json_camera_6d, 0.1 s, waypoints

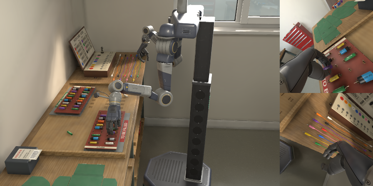R 45 -259 2387, 42 85 31, -87 29 39, 20, tips 15 30 124, 24 64 125, 6 64 125, -10 40 66, -21 39 59. L -151 202 1607, 1 92 39, 8 -39 92, 9, tips 15 -35 124, 24 -58 126, 7 -60 126, -10 -41 60, -22 -41 55. Base. Camera 965, -1 -90 -44
{"right": {"position": [0.045, -0.259, 2.387], "rotation": [-0.246, 0.432, -0.868, -0.873, 0.291, 0.392], "gripper": 0.020, "thumb": [0.015, 0.030, 0.124], "index": [0.024, 0.064, 0.125], "middle": [0.006, 0.064, 0.125], "ring": [-0.010, 0.040, 0.066], "little": [-0.021, 0.039, 0.059]}, "left": {"position": [-0.151, 0.202, 1.607], "rotation": [-0.997, -0.023, 0.074, 0.077, -0.387, 0.919], "gripper": 0.009, "thumb": [0.015, -0.035, 0.124], "index": [0.024, -0.058, 0.126], "middle": [0.007, -0.060, 0.126], "ring": [-0.010, -0.041, 0.060], "little": [-0.022, -0.041, 0.055]}, "base": [0.000, 0.000, 0.000]}

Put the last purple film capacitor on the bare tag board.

{"right": {"position": [0.045, -0.259, 2.387], "rotation": [-0.235, 0.435, -0.869, -0.878, 0.287, 0.382], "gripper": 0.020, "thumb": [0.015, 0.029, 0.124], "index": [0.024, 0.065, 0.125], "middle": [0.006, 0.066, 0.126], "ring": [-0.010, 0.040, 0.065], "little": [-0.021, 0.039, 0.059]}, "left": {"position": [-0.153, 0.203, 1.608], "rotation": [-0.999, 0.023, -0.034, -0.040, -0.388, 0.921], "gripper": 0.000, "thumb": [0.016, -0.041, 0.123], "index": [0.023, -0.055, 0.125], "middle": [0.006, -0.057, 0.125], "ring": [-0.010, -0.041, 0.060], "little": [-0.021, -0.041, 0.054]}, "base": [0.000, 0.000, -0.001]}
